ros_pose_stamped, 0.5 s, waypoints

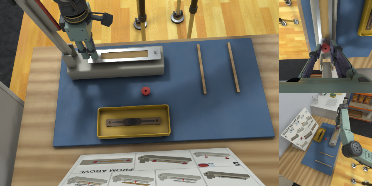R 646 -366 923, 1 0 -100, 98 -18 1, 26. Camera 1113 -260 1580, -42 2 -91, 16 98 -6
pose: {position: {x: 0.6463, y: -0.3660, z: 0.9227}, orientation: {x: 0.770, y: 0.638, z: 0.004, w: 0.001}}
gripper: {position: 0.0259}

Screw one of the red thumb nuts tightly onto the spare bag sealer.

pose: {position: {x: 0.6473, y: -0.3656, z: 0.9187}, orientation: {x: 0.770, y: 0.638, z: 0.004, w: 0.001}}
gripper: {position: 0.0184}
